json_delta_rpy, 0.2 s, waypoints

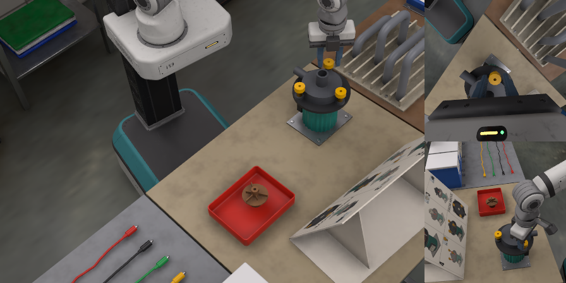R 610 225 172, 0 0 -100, 53 85 0, 35. Camera 1514 -575 1368, -56 27 -78, 53 84 -9

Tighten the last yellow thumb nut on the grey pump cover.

{"arm": {"position": {"x": -0.8, "y": -0.1, "z": -0.3}, "rotation": {"roll": 0.0, "pitch": 0.0, "yaw": -6.7}, "grip": 0.14}}
